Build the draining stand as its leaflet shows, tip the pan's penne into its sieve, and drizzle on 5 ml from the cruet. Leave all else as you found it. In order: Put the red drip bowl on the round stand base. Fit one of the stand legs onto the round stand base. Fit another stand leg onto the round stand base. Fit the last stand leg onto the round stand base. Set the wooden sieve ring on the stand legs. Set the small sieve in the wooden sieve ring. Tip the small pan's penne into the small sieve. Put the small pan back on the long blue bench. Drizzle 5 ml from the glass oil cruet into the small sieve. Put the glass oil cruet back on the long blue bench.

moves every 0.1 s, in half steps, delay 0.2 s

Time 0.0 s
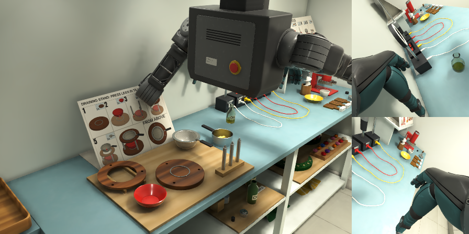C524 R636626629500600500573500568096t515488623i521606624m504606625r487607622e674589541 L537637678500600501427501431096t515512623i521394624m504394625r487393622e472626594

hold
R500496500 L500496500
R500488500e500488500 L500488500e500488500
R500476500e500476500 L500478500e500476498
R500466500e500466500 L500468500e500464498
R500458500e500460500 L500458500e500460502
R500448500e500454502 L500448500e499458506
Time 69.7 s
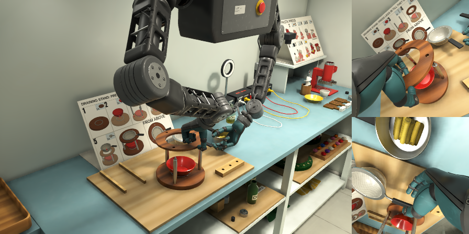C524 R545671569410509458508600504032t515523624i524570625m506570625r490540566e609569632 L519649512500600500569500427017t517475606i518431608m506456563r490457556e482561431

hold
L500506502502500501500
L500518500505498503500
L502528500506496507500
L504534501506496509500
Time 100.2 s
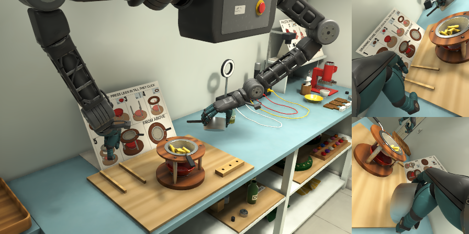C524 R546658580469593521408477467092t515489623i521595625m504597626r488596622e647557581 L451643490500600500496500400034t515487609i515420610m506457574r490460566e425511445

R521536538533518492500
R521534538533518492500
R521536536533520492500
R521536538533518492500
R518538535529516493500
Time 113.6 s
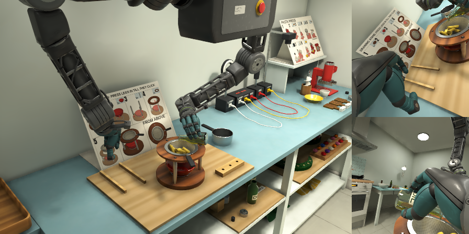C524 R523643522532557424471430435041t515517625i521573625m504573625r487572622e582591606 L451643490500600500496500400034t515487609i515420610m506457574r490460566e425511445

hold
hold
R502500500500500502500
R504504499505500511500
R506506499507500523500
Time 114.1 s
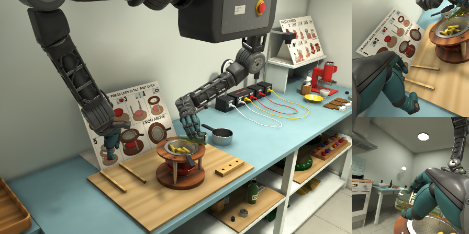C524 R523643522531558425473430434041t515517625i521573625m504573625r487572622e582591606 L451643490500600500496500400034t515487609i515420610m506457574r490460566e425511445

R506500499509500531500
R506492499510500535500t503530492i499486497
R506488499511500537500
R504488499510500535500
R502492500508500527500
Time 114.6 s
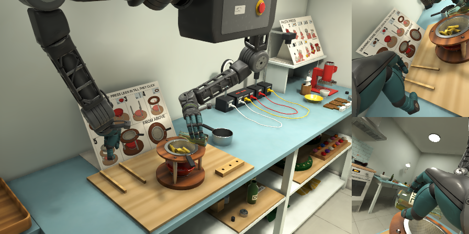C524 R524643522513570430491431429041t516517624i520573625m504573625r487571622e588589609 L451643490500600500496500400034t515487609i515420610m506457574r490460566e425511445

R500496500506500517500
R500498500502500508500t500529492i500485496r501496499
hold
hold
hold
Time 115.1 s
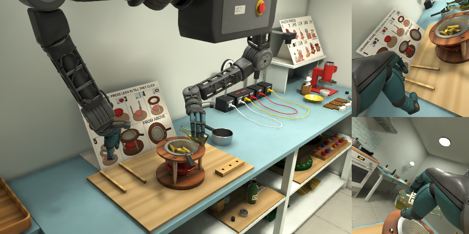C524 R524642522503574433501433426041t517517624i521573625m504573625r488571621e590588610 L451643490500600500496500400034t515487609i515420610m506457574r490460566e425511445

hold
hold
Rt499529492i500485497
hold
hold
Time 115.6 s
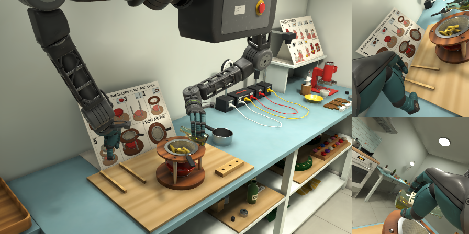C524 R524642522503574433501433426041t516517624i521573625m504573625r488571621e590588610 L451643490500600500496500400034t515487609i515420610m506457574r490460566e425511445

hold
hold
hold
hold
hold
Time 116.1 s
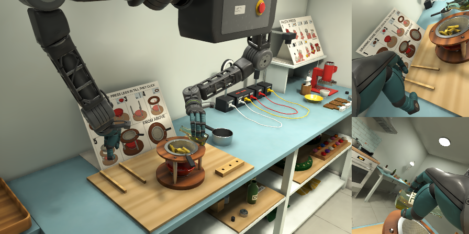C524 R524642522503574433501433426041t516517624i521573625m504573625r488571621e590588610 L451643490500600500496500400034t515487609i515420610m506457574r490460566e425511445

hold
hold
hold
hold
hold
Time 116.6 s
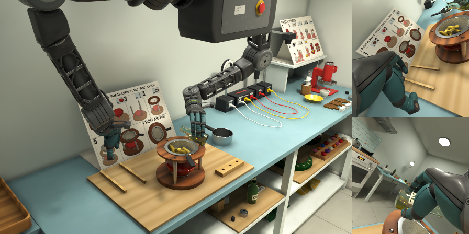C524 R524642522503574433501433426041t516517624i521573625m504573625r488571621e590588610 L451643490500600500496500400034t515487609i515420610m506457574r490460566e425511445

Rt498529492
hold
hold
hold
R498502500497500486500
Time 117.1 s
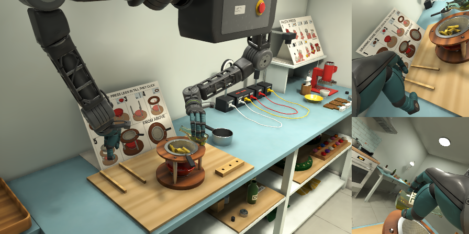C524 R524642522503574433501433426041t514517624i521573625m504573625r488572621e590588610 L451643490500600500496500400034t515487609i515420610m506457574r490460566e425511445

R498506500491500471500
R496510501488500466500
R496510501490500465500
R494506501490500467500t501529493
R492502502490500467500
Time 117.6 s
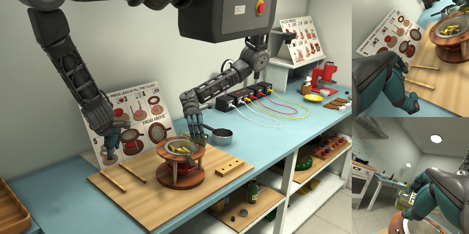C524 R524644522520567428485430431041t514517624i521573625m504573625r488572621e586590608 L451643490500600500497500400034t515487609i515420610m506457574r490460566e425511445

R492496502492500473500
R494492501493500481500
R499494502497500488500
hold
hold
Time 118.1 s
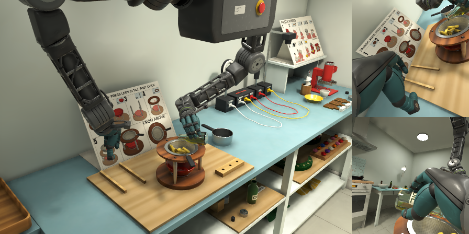C524 R523643522533556424469430435042t514517624i521573625m504573625r488572621e581591606 L451643490500600500496500400034t515487609i515420610m506457574r490460566e425511445

hold
Rt502530492
R500500500500500502500
R503506497503500512500
R505512497505500523500
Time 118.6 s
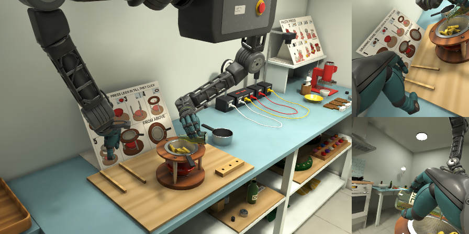C524 R523643522533556424469430435041t515517624i521573625m504573625r488572621e581591606 L451643490500600500496500400034t515487609i515420610m506457574r490460566e425511445

R508506498509500529500
R506496499508500527500e524496507
R504490499508500527500
R504490499508500527500
R504492499508500527500
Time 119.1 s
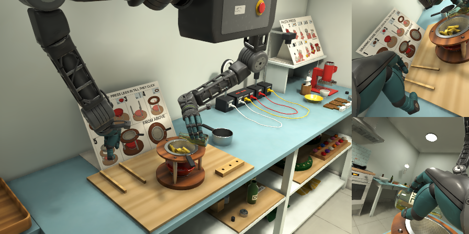C524 R524644522518567428486430430041t515517624i521573625m504573625r488572621e586590608 L451643490500600500496500400034t515487609i515420610m506457574r490460566e425511445

R504492499508500525500
R502492500505500519500
R500496500504500516500
R498498500
hold
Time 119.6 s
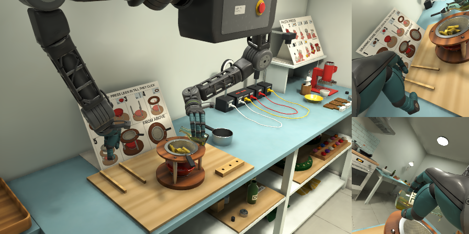C524 R524642522504574433501433426041t515517624i521573625m504573625r488572621e590588610 L451643490500600500496500400034t515487609i515420610m506457574r490460566e425511445

hold
hold
hold
hold
hold
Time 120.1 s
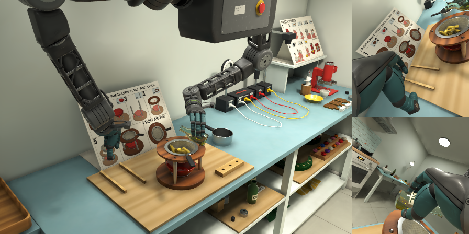C524 R524642522503574433501433426041t515517624i521573625m504573625r488572621e591588610 L451643490500600500496500400034t515487609i515420610m506457574r490460566e425511445

hold
hold
hold
hold
hold
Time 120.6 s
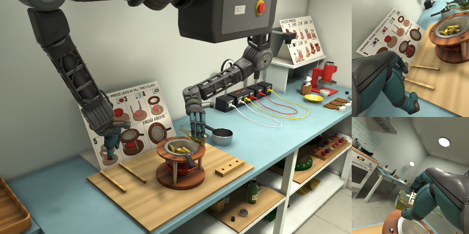C524 R524642522503574433501433426041t515517624i521573625m504573625r488572621e591588610 L451643490500600500496500400034t515487609i515420610m506457574r490460566e425511445

hold
hold
hold
hold
hold
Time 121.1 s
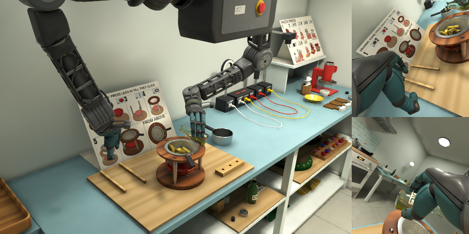C524 R524642522503574433501433426041t515517624i521573625m504573625r488572621e590588610 L451643490500600500496500400034t515487609i515420610m506457574r490460566e425511445

Rt503530492i499486497m501490497r500496499
hold
hold
hold
Rt500529493i500485497
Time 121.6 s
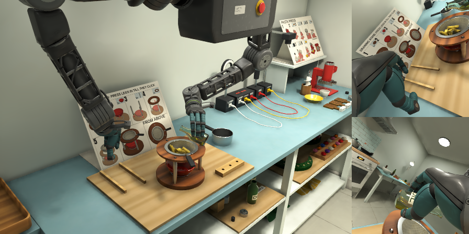C524 R524642522503574433501433426041t517517624i520573625m504573625r488571621e590588610 L451643490500600500496500400034t515487609i515420610m506457574r490460566e425511445

hold
R504494507503500503500
R509488521504500509500
R516482543506502517500
R523478564510506524500
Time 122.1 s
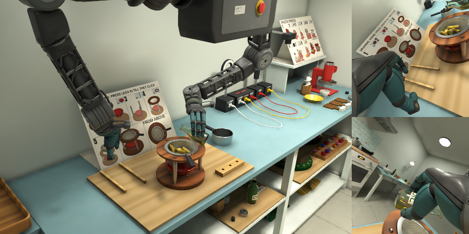C524 R525641524501575434503434425041t517517624i521573625m504573625r488571621e592587612 L451643490500600500496500400034t515487609i515420610m506457574r490460566e425511445

R534484582516512525500
R540494591520518522500
R541504589521524518500t499529492
R539512585520528514500
R539518585521528511500
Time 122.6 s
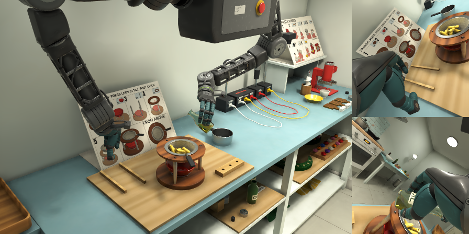C524 R533639546477582448505448415041t516517624i521573625m504573625r488571621e612574624 L451643490500600500496500400034t515487609i515420610m506457574r490460566e425511445

R539522585521528510500
R538524583521530511500
R538528583521530511500
R538528583521530511500
R538530583521530511500
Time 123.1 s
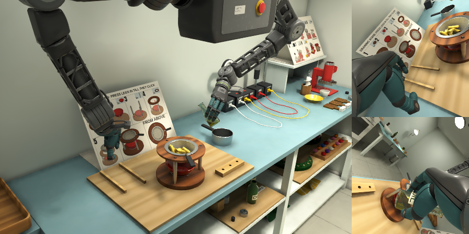C524 R542645570457586474485464408041t516517624i521573625m504573625r488571621e629556628 L451643490500600500496500400034t515487609i515420610m506457574r490460566e425511445

R538530583521528511500
R536530584521528511500
R536530584521530511500
R538532582521530511500
R536532582523530511500e535504438
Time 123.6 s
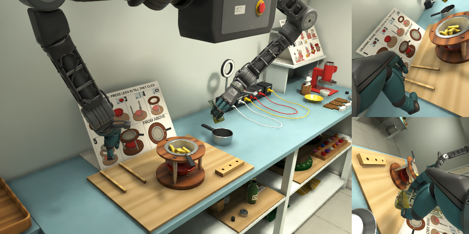C524 R552652594445583504463479410041t516517624i521573625m504573625r488571621e639546624 L451643490500600500496500400034t515487609i515420610m506457574r490460566e425511445

R534530584523530511500e533512429
R536530584521530511500e525520424
R534532584521528511500
R536532582523530511500
R534532582523530511500t498529493
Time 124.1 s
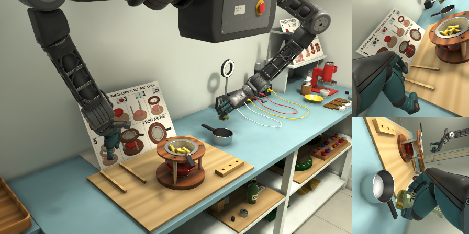C524 R562661621442572538439492421041t516517624i521573625m504573625r488571621e646550607 L451643490500600500496500400034t515487609i515420610m506457574r490460566e425511445

R536532582521530511500
R532530585521530511500
R532532583521530510500
R530532583523530509500
R529534579521528510500
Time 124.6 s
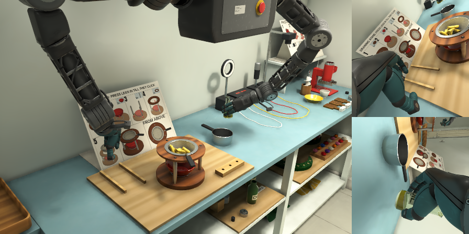C524 R572669645450556566420499440042t514517624i521573625m504573625r488572621e642563591 L451643490500600500497500400034t515487609i515420610m506457574r490460566e425511445

R527538570516524508500t501530492i499486497
R515544546512516506500
R505552519
R500546502502502500500
R500530500
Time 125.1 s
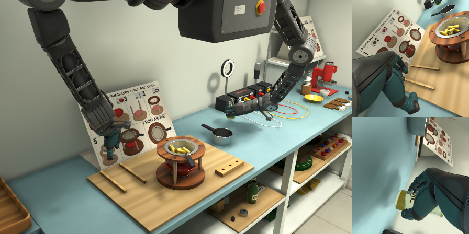C524 R577681658458546578412500453041t514517624i521573625m504573625r488572621e627578589 L451643490500600500497500400034t515487609i515420610m506457574r490460566e425511445

R500516500
hold
R500500500
hold
hold
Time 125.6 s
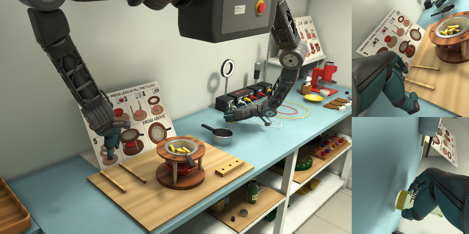C524 R577684658458545579412500453041t514517624i520573625m504573625r488572621e623581591 L451643490500600500496500400034t515487609i515420610m506457574r490460566e425511445

hold
Rt501517497i500492498m500494498r500498500
Rt500502500i500499500m500499500r500499500
Rt500498500i500502500m500502500r500502500
Rt499496500i500504500m500504500r500504500
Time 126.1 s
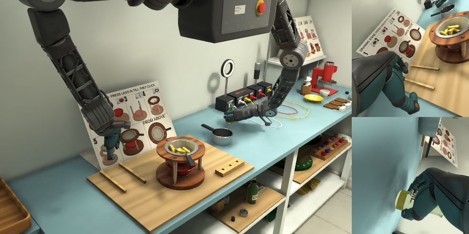C524 R577684658458545579412500453043t515516624i521574625m504574625r488572622e623580591 L451643490500600500496500400034t515487609i515420610m506457574r490460566e425511445

Rt500493500i500510500m500509500r500510500
Rt500488500i500514500m500514500r500515500
Rt500492500i500510500m500510500
Rt500497500
hold
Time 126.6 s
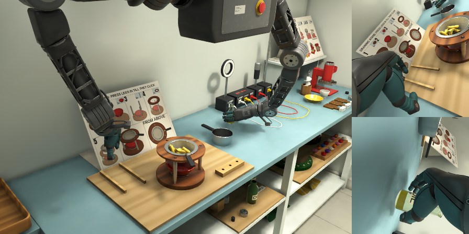C524 R577684658458545579412500453068t514504625i521588626m504587625r488587622e623580591 L451643490500600500496500400034t515487609i515420610m506457574r490460566e425511445

hold
hold
hold
R506494490
R511484479
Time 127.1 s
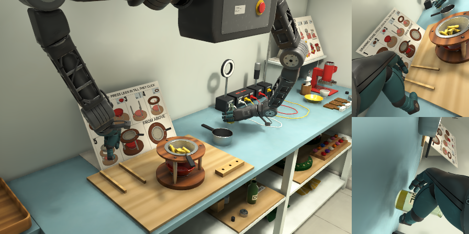C524 R577684658458545579412500453069t514505625i521588626m504588625r488589622e623580591 L451643490500600500496500400034t515487609i515420610m506457574r490460566e425511445

R520474464
R526462455
R529452448
R530444446
R528436446
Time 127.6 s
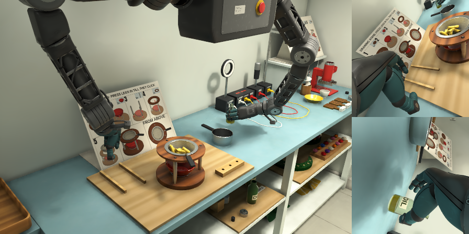C524 R583674646459546579412500453069t514505625i521588626m504588625r488589622e634572581 L451643490500600500496500400034t515487609i515420610m506457574r490460566e425511445

R527436450
R520450464
R511470479
R504486491
hold
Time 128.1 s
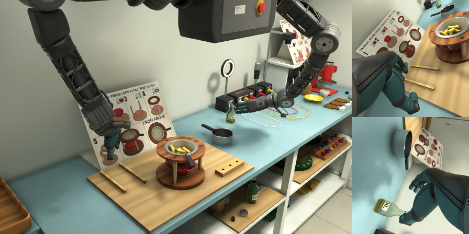C524 R588661636458546579412501453069t514505625i521588626m504588625r488589622e645559571 L451643490500600500496500400034t515487609i515420610m506457574r490460566e425511445

hold
hold
hold
hold
hold
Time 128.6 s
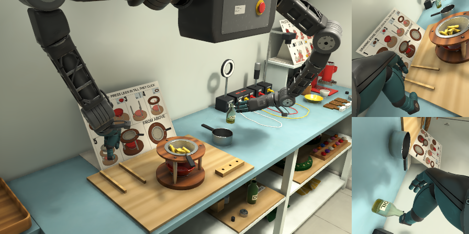C524 R588661636458545579412500453069t514505625i521588626m504588625r488589622e645559571 L451643490500600500496500400034t515487609i515420610m506457574r490460566e425511445

hold
hold
hold
hold
hold
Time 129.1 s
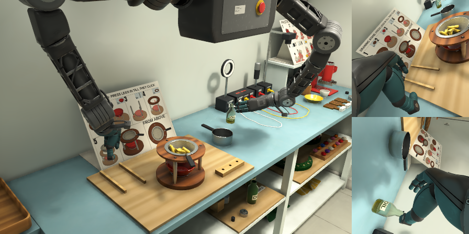C524 R588661636458545579412500453069t514505625i521588626m504588625r488589622e645559571 L451643490500600500496500400034t515487609i515420610m506457574r490460566e425511445

hold
hold
hold
hold
hold
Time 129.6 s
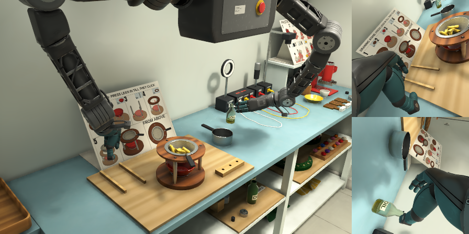C524 R588661636458545579412500453069t514505625i521588626m504588625r488589622e645559571 L451643490500600500496500400034t515487609i515420610m506457574r490460566e425511445

done
